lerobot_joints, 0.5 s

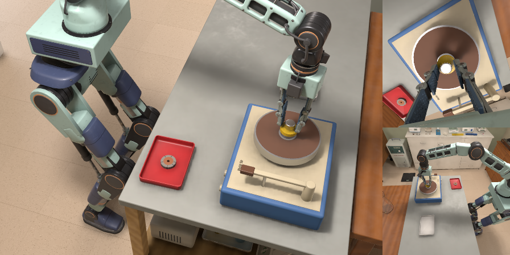R joints 19 59 13 49 -12 73 -86, 682 -163 944, 1 -1 -100, 98 -21 1, 37. Torso joints 365. Base. Camera 667 -1010 1822, -19 64 -75, 95 30 1
{"j1.pos": 19.3, "j2.pos": 59.4, "j3.pos": 13.3, "j4.pos": 48.5, "j5.pos": -12.3, "j6.pos": 72.7, "j7.pos": -86.5, "grip.pos": 27, "t1.pos": 364.6, "forward.pos": 0.0, "left.pos": 0.0, "turn_left.pos": 0.0}

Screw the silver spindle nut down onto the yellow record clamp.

{"j1.pos": 23.5, "j2.pos": 60.6, "j3.pos": 24.2, "j4.pos": 48.6, "j5.pos": -22.1, "j6.pos": 73.8, "j7.pos": -145.8, "grip.pos": 27, "t1.pos": 364.6, "forward.pos": -0.1, "left.pos": -0.1, "turn_left.pos": 0.0}
